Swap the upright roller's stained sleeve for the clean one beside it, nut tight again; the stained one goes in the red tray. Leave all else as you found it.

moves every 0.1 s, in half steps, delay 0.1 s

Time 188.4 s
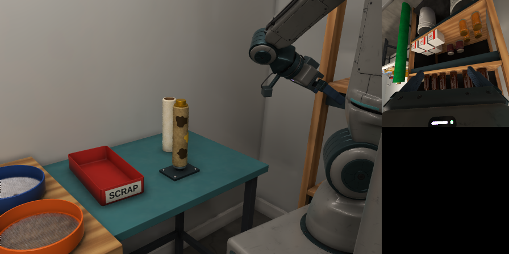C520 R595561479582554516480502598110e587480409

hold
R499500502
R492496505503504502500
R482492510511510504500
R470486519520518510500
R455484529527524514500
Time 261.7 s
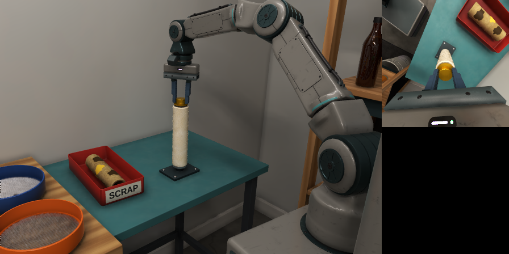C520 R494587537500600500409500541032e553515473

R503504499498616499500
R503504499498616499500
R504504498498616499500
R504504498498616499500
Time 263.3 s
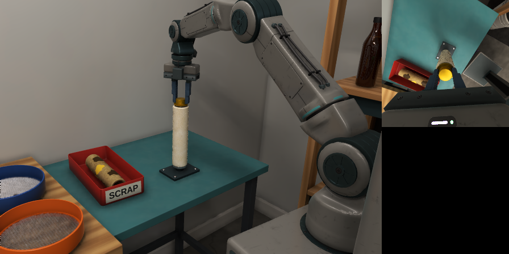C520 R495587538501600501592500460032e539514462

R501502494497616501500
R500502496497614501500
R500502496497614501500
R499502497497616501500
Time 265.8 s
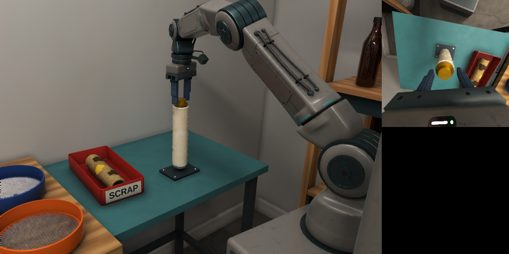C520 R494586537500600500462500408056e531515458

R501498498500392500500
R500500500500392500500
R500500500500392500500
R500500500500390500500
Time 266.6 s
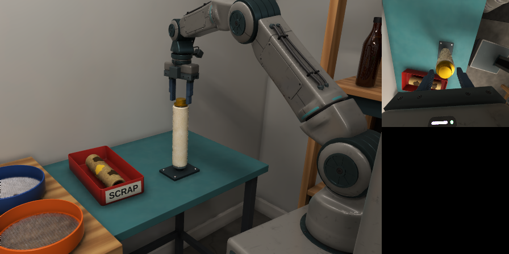C520 R494586537500600500587500451056e538513462

R500500500502390501500
R500500500502392501500
R501500498500392500500
R500500500500392500500
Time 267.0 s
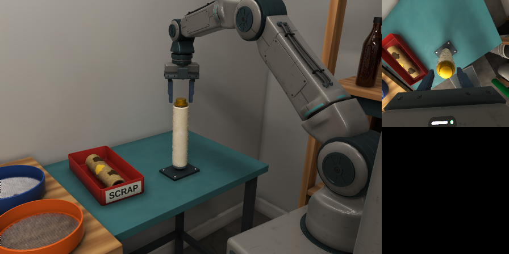C520 R494586537500600500597500525056e542513464

R500500500500390500500
R500500500500390500500
R500500500500392500500
R500500500500392500500
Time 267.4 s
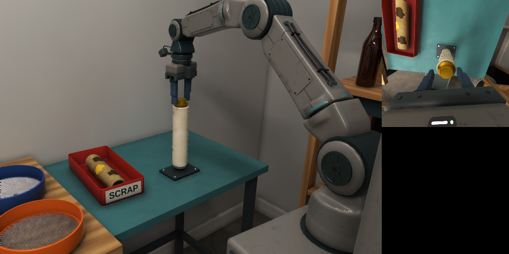C520 R494586537500600500551500586056e545513467

R500500500502390501500
R500500500502390501500
R500500500500392500500
R500500500500406500500
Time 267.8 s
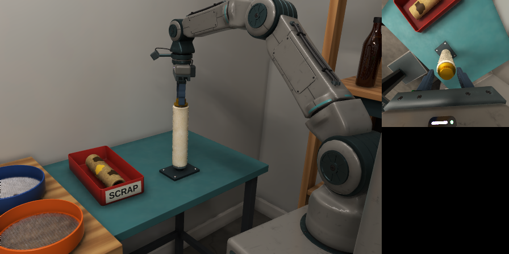C520 R494586537500600500477500597056e549514469

R502500501500430500500
R502498501500460500500
R502498501500484500500
R500500500500496500500
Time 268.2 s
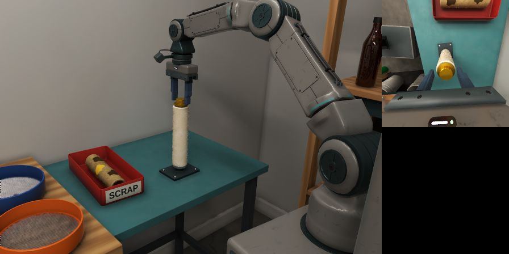C520 R494586537500600500432500573056e551515471

hold
R500500500500500500460
R500500500500500500460
R500500500500500500460
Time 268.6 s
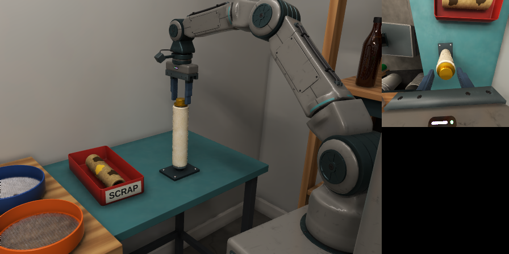C520 R494586537500600500430500572046e551515471

R502500497500500500490
R502500497500500500490
R502500497500500500490
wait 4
R502498497500516500500
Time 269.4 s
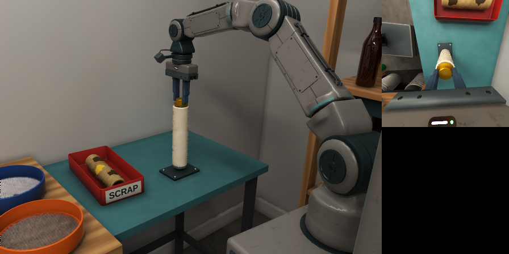C520 R494586537500600500430500572033e551514471

R502496497500538500500
R502496497500570500500
R502496497498594499500
R502496497498606499500
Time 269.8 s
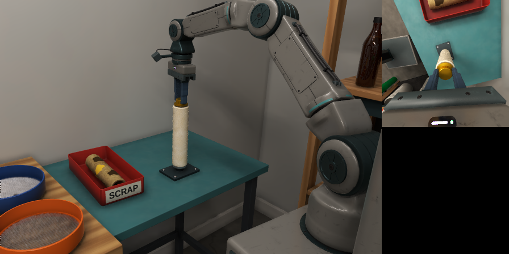C520 R494586537500600500466500594033e549514470

R502494497498610499500
R503494495498612499500
R503494495498612499500
R503494495497610501500
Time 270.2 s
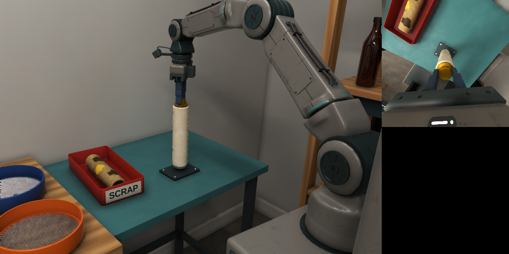C520 R494586538500600501532499595033e547513467

R501494494497610501500
R501494494497612501500
R501494494497612501500
R501494494497610501500
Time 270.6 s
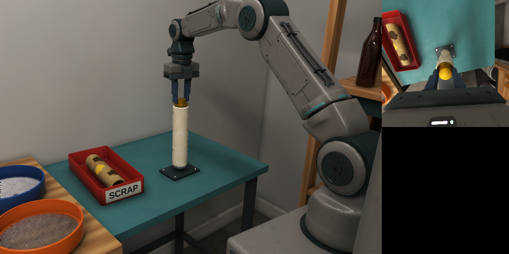C520 R494586538500600501593500536033e542513464

R501494494497610501500
R500494493497610501500
R500494493497612501500
R500494493497612501500
